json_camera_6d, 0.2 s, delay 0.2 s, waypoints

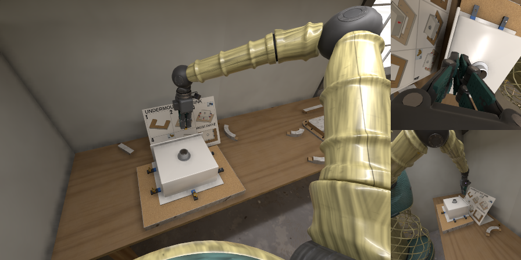R -47 -28 792, 0 78 63, 34 59 -73, 3. Base. Head -19 41. Camera 1610, 0 -75 -66
{"arm": {"position": [-0.047, -0.028, 0.792], "rotation": [0.940, -0.216, 0.263, 0.341, 0.592, -0.730], "gripper": 0.003}, "base": [0.000, 0.000, 0.000], "head": [-0.329, 0.720]}

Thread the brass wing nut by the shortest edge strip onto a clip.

{"arm": {"position": [0.012, -0.023, 0.797], "rotation": [0.721, -0.458, 0.521, 0.693, 0.450, -0.564], "gripper": 0.000}, "base": [0.000, 0.000, 0.001], "head": [-0.321, 0.729]}
